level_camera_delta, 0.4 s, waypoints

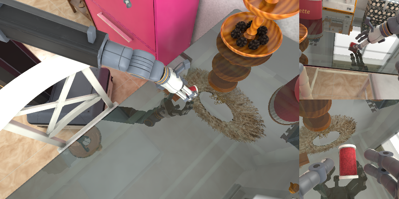R 104 585 304, 63 77 9, 34 -16 -93, 41, tips 0 -30 145, 12 29 146, -12 28 146. L -41 411 579, 58 35 -74, -75 -14 -65, 126, tips 0 75 145, 12 -74 147, -12 -74 147. Camera 625, -6 91 41, 100 6 0

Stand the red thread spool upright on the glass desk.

R504519501500500500501t500500500i500500500m500500500 L500500500500500500500
